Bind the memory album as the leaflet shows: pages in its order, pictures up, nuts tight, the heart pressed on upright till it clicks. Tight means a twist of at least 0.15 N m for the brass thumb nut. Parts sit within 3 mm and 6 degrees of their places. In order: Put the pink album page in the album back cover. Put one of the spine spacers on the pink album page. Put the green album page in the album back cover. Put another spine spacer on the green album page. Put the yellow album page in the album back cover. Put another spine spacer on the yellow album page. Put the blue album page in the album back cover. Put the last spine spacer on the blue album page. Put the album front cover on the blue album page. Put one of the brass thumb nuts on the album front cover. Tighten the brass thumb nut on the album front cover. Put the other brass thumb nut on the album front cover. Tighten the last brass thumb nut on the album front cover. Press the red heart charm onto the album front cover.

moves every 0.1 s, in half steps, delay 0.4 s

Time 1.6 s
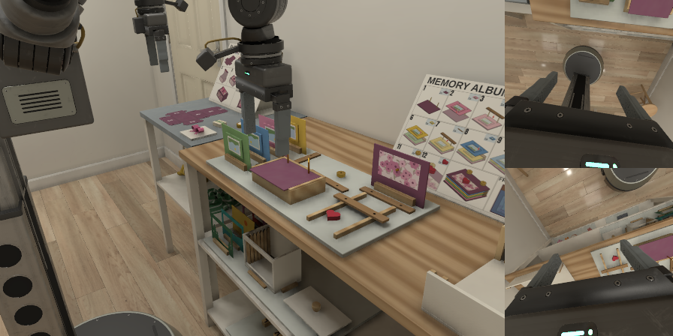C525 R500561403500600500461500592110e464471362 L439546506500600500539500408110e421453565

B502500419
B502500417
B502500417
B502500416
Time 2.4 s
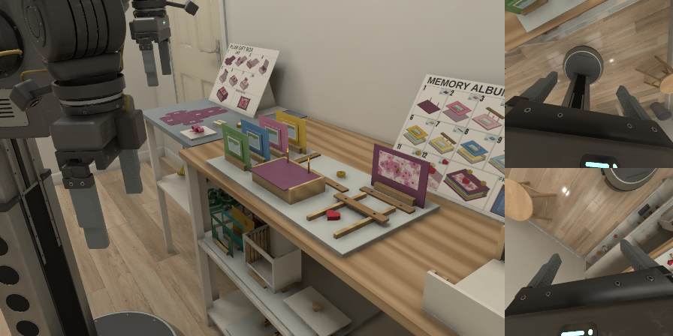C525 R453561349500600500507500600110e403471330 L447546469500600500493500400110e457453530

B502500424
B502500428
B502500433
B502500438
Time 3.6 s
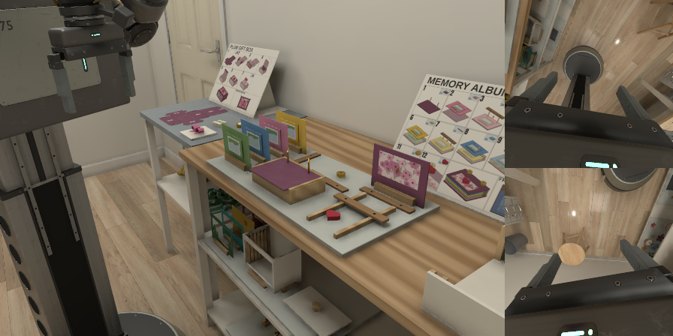C525 R366561323500600500564500577110e312471337 L430546424500600500436500423110e474453466

R502498501 L501500503
B508500499
R502500501 B521500501
B535500501
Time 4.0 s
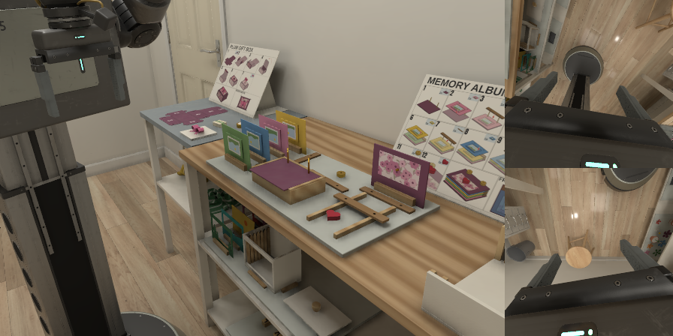C525 R356561323500600500569500572110e301471342 L426546420500600500431500428110e473453457

L511504491 B546500500
B554500500
B560500500
B560500500
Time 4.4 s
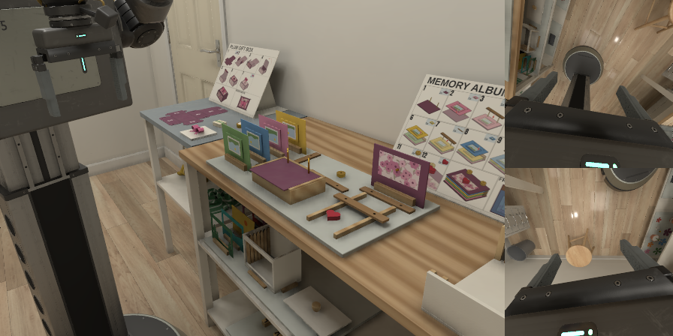C525 R359561320501600499569500572110e303471340 L429545417501600499431500428110e476453454

B558500500
B553500500
B545500500
B533500500
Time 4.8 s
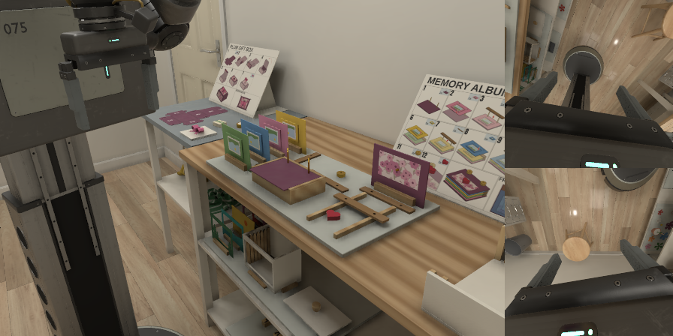C525 R378561302500600500569500572110e320471324 L448546399500600500431500428110e492453438

B520500500
B506500501
B500500506
B499500514
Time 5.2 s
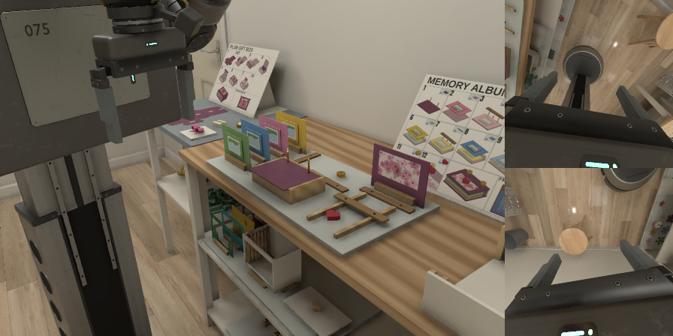C525 R393562287500600500569500572110e336470308 L464546383500600500431500428110e509453422

B500500522
R508502496 B501500530
R508502497 L508502497 B501500537
B501500543
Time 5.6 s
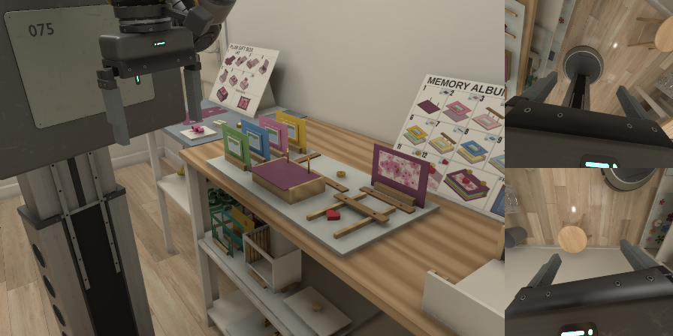C525 R396561285500600500568500573110e341470304 L466546383500600500432500427110e513453419

B501500549
B501500555
R502498501 B501500561
R504500500 B502500566
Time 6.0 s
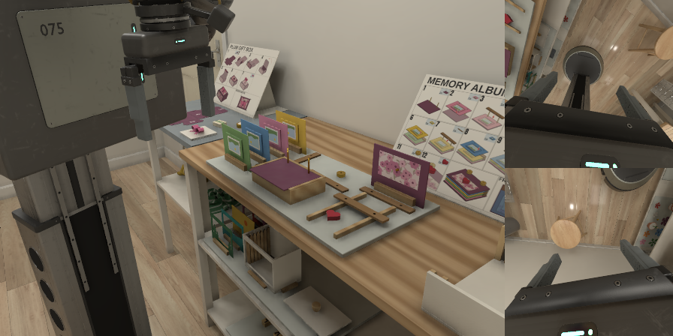C525 R412562284500600500561500579110e353470299 L472546388500600500439500421110e514453428

B502500572
L502500504 B502500575
R500498503 B502500578
B502500579
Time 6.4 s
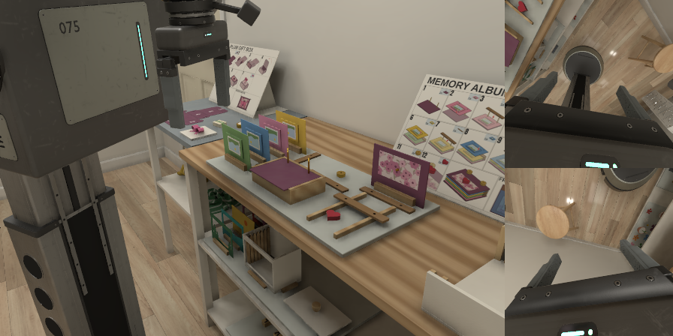C525 R439561287500600500546500589110e377470291 L480546399500600500454500411110e514453445

B502500583
B502500584
B502500583
B503500583
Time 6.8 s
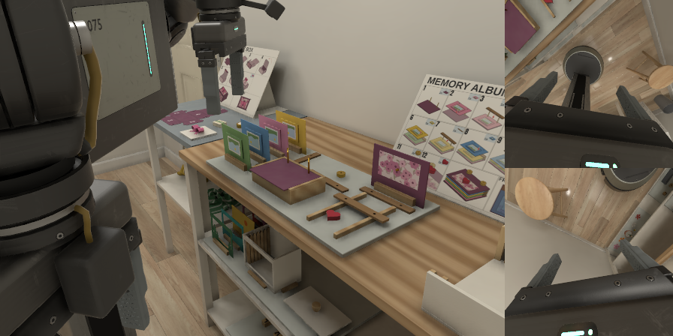C525 R473561297500600500525500597110e412470287 L488546416500600500475500403110e511453468

B503500582
B502500580
B502500576
B502500572
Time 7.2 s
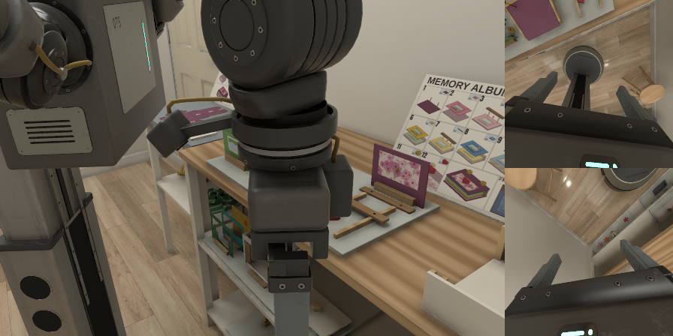C525 R507561317500600500500500600110e450470292 L491546436500600500500500400110e501453492

B502500568
B501500563
B501500559
B502500553
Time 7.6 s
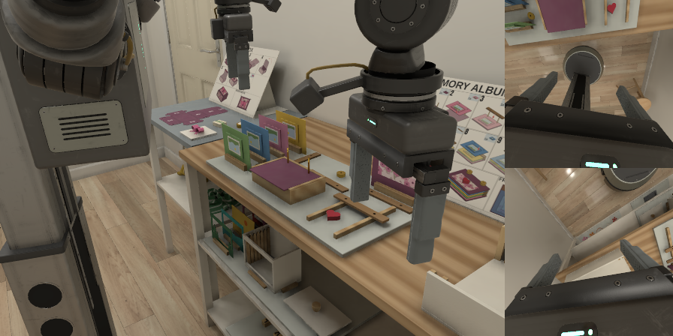C525 R534561344500600500476500597110e485470305 L490546455500600500524500403110e486453512

B502500546
R500500498 L502500498 B501500539
B501500532
R498500496 B501500525
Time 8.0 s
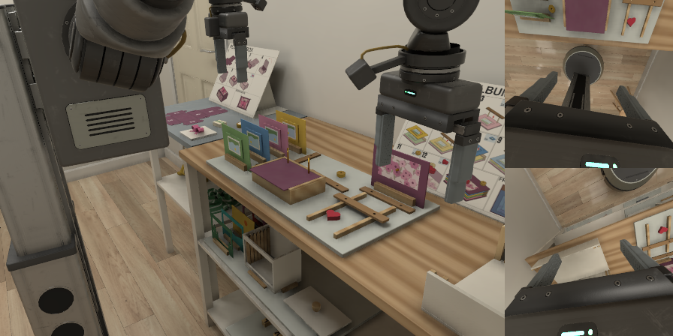C525 R550561368500600500458500591110e510470322 L486546469500600500542500409110e470453525

B500500517
R498500498 B500500510
hold
hold
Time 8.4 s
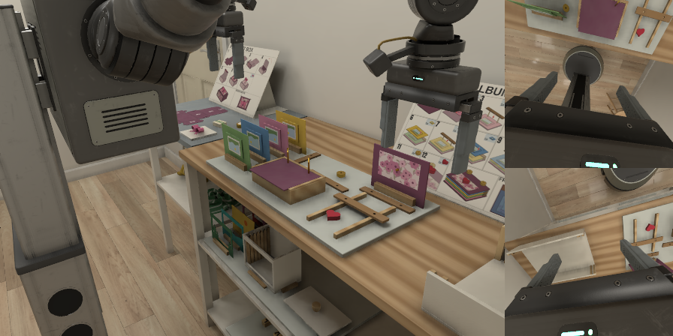C525 R558561384500600500448500585110e524470335 L482546477500600500552500415110e460453531

L500500498
hold
hold
hold
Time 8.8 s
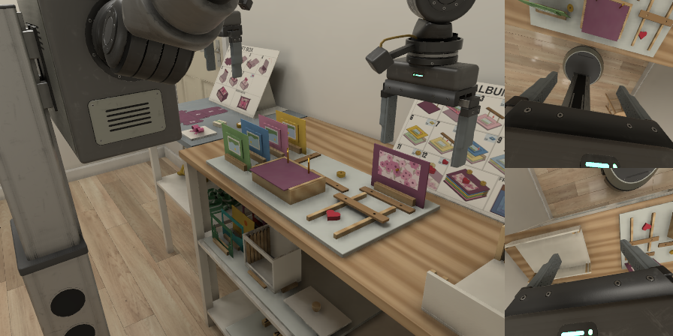C525 R559561388500600500446500584110e527470339 L481546479500600500554500416110e456453533

L505504511498460496460
L510510521497420492460
L515516535495406491460
L520520546495404491460
L523522552497404490460e495514530
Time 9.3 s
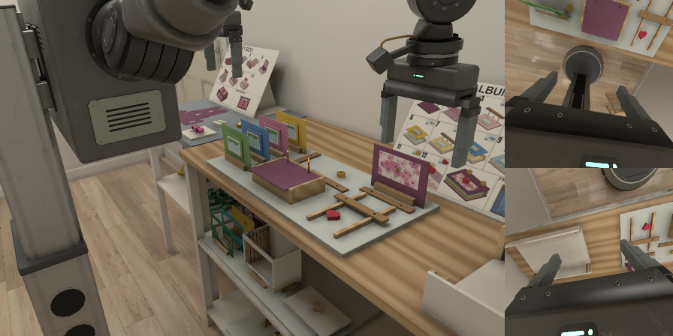C525 R559561387500600500446500584110e527470339 L481546479500600500554500416110e457453533

L523524554497404490460e496512526
L525524556497404490466e497518528
L525526558497404490500e499522528
L525528560497404490500e502522524
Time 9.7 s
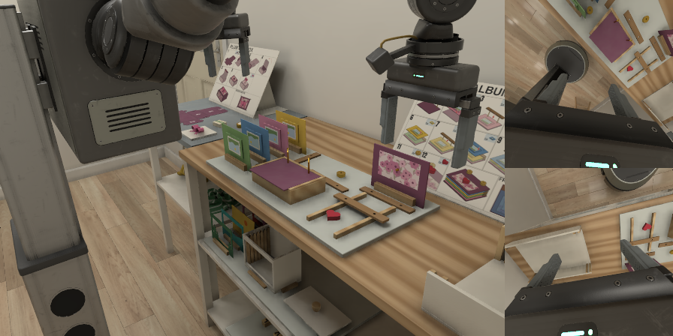C525 R559561387500600500446500584110e527471338 L485549486506600499593494465071e456457540

L526528565497402490500e504522524
L526530563495404491500e504524522
L526530565497404490500
L524530564497404490500
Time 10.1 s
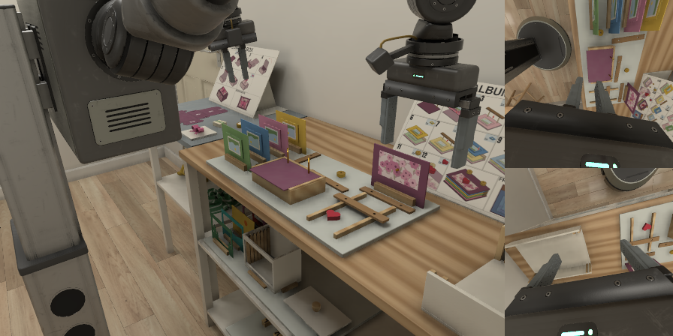C525 R559561387500600500446500584110e527471338 L490554498513599504593487535024e456461546

L524530562497406490500
L522532564497406490500
L522532564497404490500e505518510
L522532562497404492500e506510501
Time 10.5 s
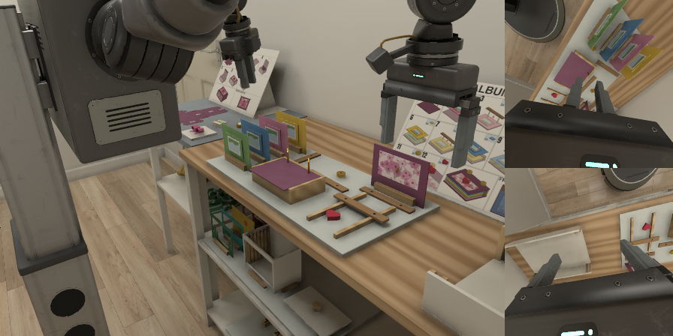C525 R559561387500600500446500584110e527471338 L496561512514598511545484588024e457466551

L523532560497404490500e510520505
L523534558497404490500
L521536558497406490500
L521536558497406490500
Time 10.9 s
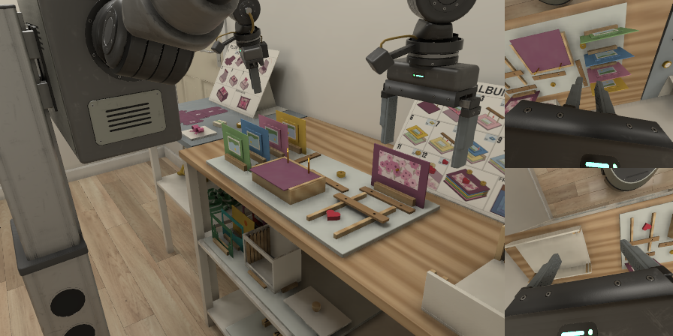C525 R559561387500600500446500584110e527470338 L501568526511598517475486596024e458472555

L519536554497406490500
L518538550497406492500
L516538544497408492500e509540509
L513540535497412490500e508526503
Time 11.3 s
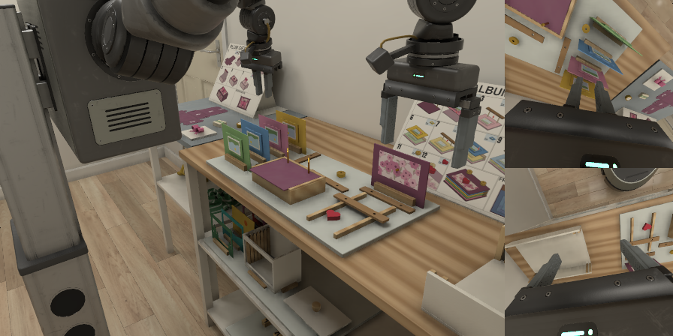C525 R559561387500600500446500584110e527470338 L505575538504598520418492556024e460479558

L512540527499420492500e508528503
L507540517499442494500e508534505
L503536506498466496500
L500520502
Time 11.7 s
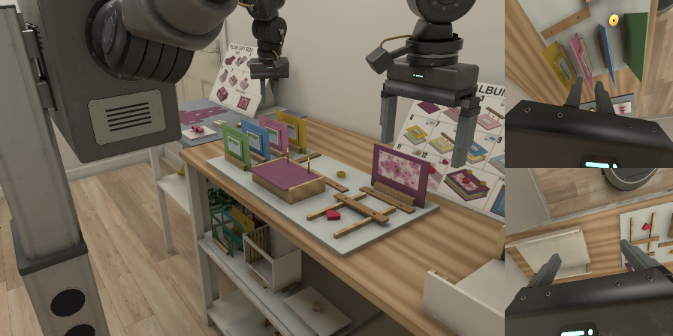C525 R559561387500600500446500584110e527470338 L509583549496598517401498489024e462489561

hold
L500500498500500500500
L500500498
hold
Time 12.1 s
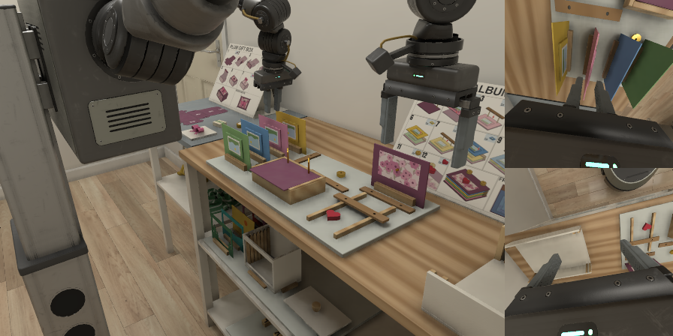C525 R559561387500600500446500584110e527471339 L511592553494599514415502448024e464496562

L500502502
L498514502
L498526502500500498500
L498532502
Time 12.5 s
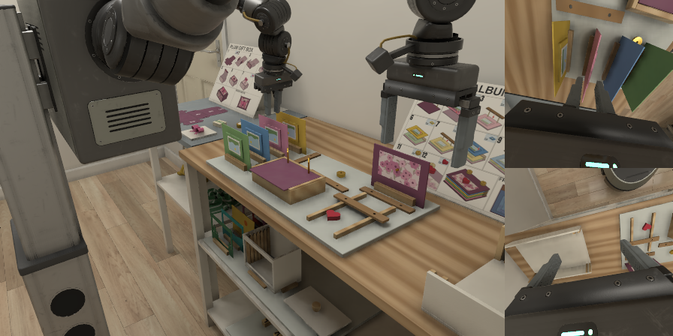C525 R559561387500600500446500584110e527471339 L511593553494599514416502446024e464497562

L500530502
L500526502
L500518500
L500510500
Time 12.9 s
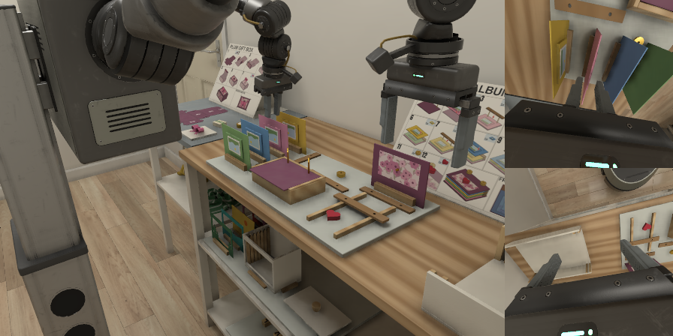C525 R559561387500600500446500584110e527471339 L511596553494599514416503446024e464499562

hold
L500502500
L500502500500500500476
hold
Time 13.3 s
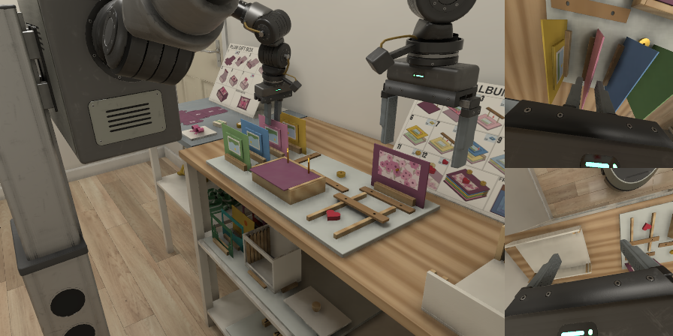C525 R559561387500600500446500584110e527471339 L511601554495599514416503446024e465502563

hold
hold
hold
hold
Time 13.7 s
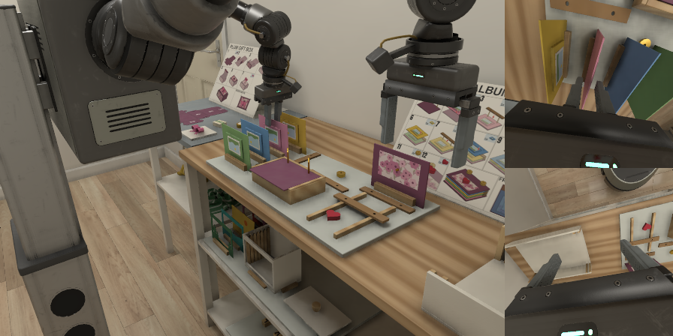C525 R559561387500600500446500584110e527471339 L511602553495599514416503446024e465503563

hold
hold
L498484500
L498466500
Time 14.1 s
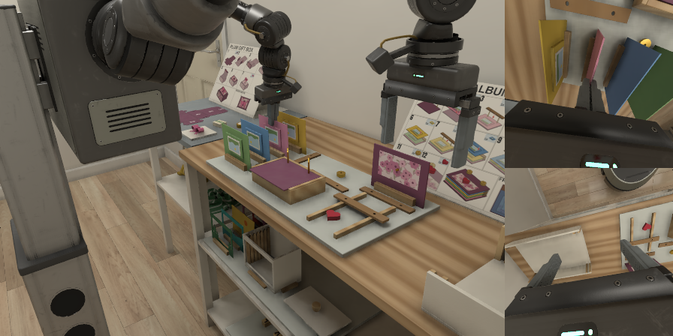C525 R559561387500600500446500584110e527471339 L511602554495599514416503446001e465503563

L500452500494492495500
L502446498485482491500
L504448500470466481500e436482559
L508454505456450474500e410502580
L510458505449442469500e396524587
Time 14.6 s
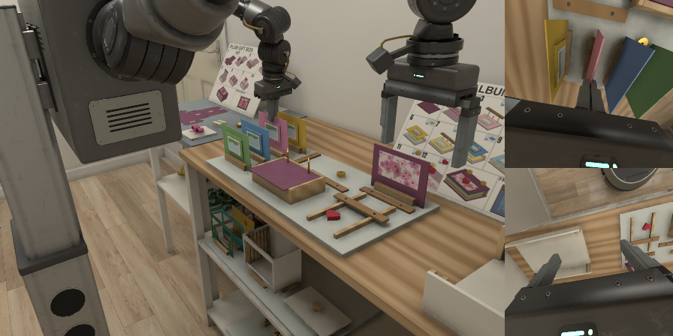C525 R559561387500600500446500584110e527471339 L511597553495599513416503446001e464501563

L510464499447442467500e388540582
L511466487447442467500e389558572
L510468477447440467500e388568562
L509472471447440467500e391576548
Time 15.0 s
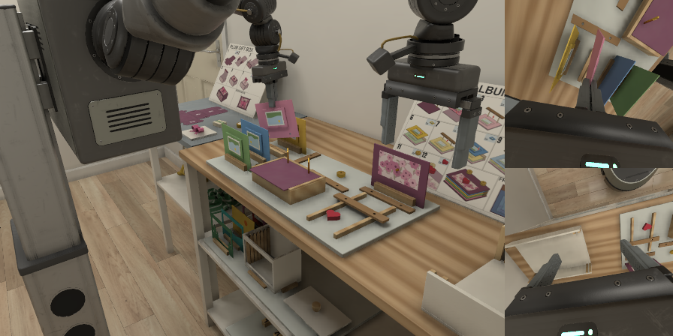C525 R559561387500600500446500584110e527471338 L512587554510599490435499424001e452498574

L505478462447442467500e400578535
L502484454447442467500e414582522
L501486446447440465500e425586511
L498496436449442467500
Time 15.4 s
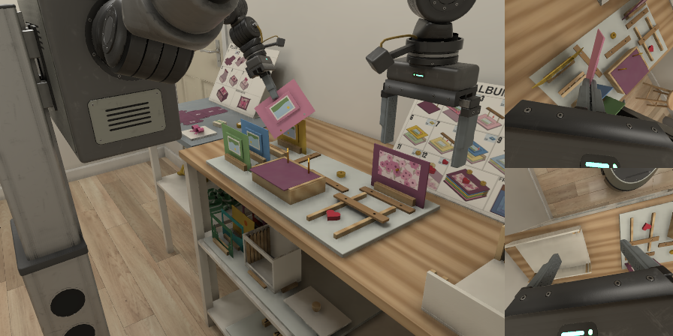C525 R559561387500600500446500584110e527470338 L515580551543583466471477407001e428508589

L496496431451446467500
L494502433454452472500
L491506439460456474500
L491508445468464479500
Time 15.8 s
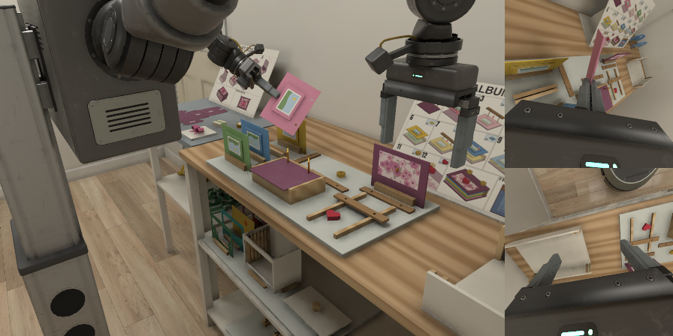C525 R558561388500600500446500584110e527471338 L515576540576555466501446416001e410525595

L491512449471468483500
L490512451473470484500
L491516449475472484500e500658384
L489520441474468482500e498668341
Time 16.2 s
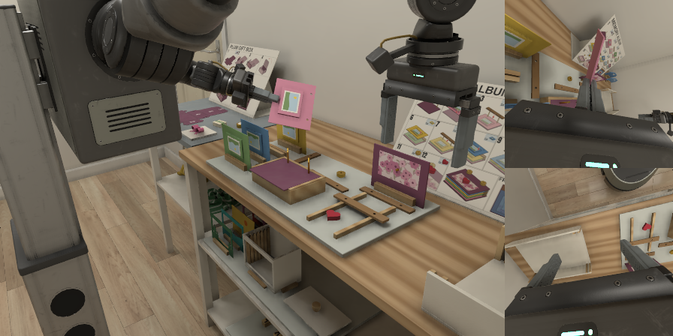C525 R559561387500600500446500584110e527471338 L514577527594530482513422439001e406548590

L486528430470464479500
L481540420466458479500
L478544412464454479500
L476550413466456479500e468568276
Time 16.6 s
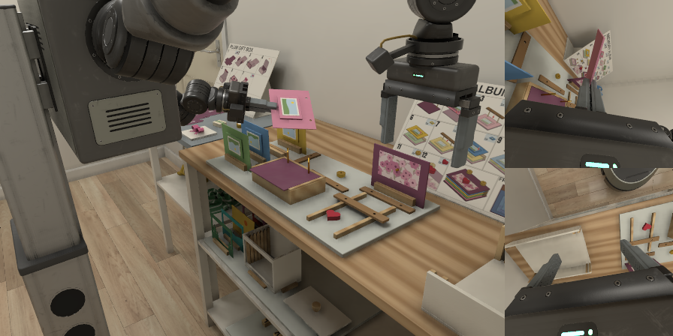C525 R559561387500600500446500584110e527471339 L512579516599517497514410458001e406578573

L479552422472462481500e465534314
L483554438479474488500e472514369
L490554455487486493500e474504413
L494548475494494495500e472500449
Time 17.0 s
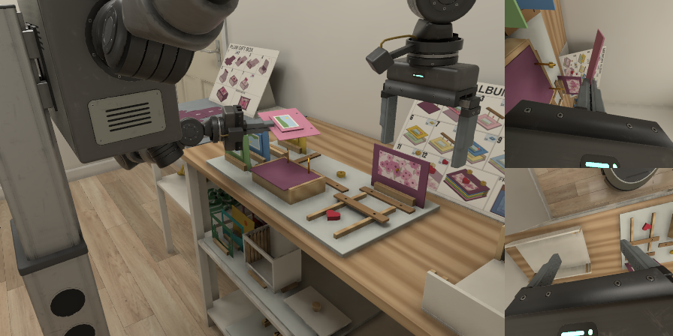C525 R559561387500600500446500584110e527470339 L509587499597504524507401486001e404607529

L497540490e478500476
L498522498
L500508500
hold
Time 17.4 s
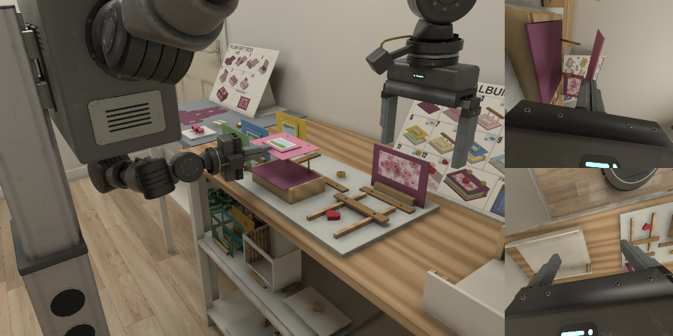C525 R559561387500600500446500584110e527471339 L506598487592500539500400499001e397612499

hold
hold
L500500500498500500500
L502504500
L502508498
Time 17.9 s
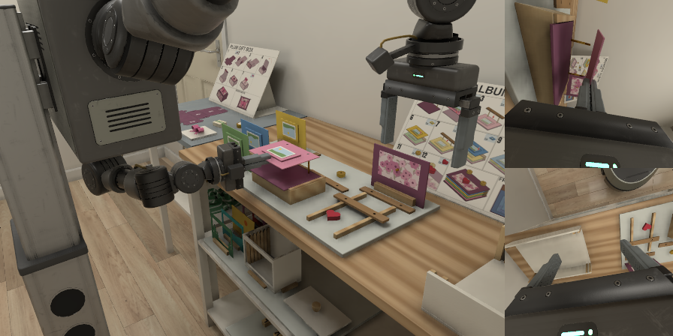C525 R559561387500600500446500584110e527471339 L506602487592500540500400500001e395612496

L502508500
L500508500
L498508500
L498510500
L500510502500500502500
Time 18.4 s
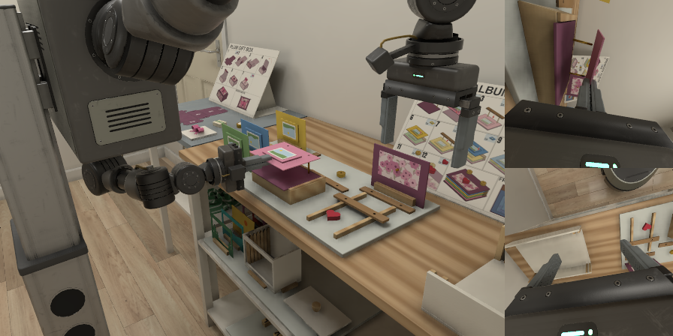C525 R559561387500600500446500584110e527471339 L506604487592500540500400501001e395612496

L500510500
L500508500498500504500
L500506500496500504500
L500506500498500504500
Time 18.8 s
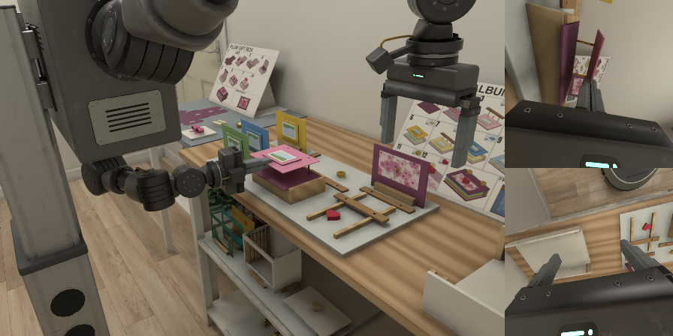C525 R559561387500600500446500584110e527471339 L506606487592500540500400501001e394612496

L500508500498500504500
L500508500498500504500
L498506500498500504500
L498506500498500504500
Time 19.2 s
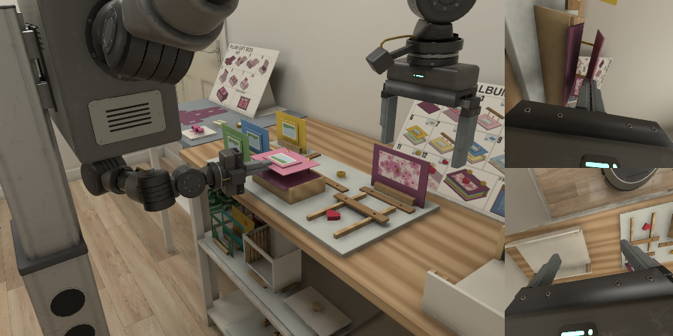C525 R559561387500600500446500584110e527471339 L506607487592503540502400502001e394612495

L500506502498500504500
L500506502498500504500
L500506500497500506500
L500506500497500506500
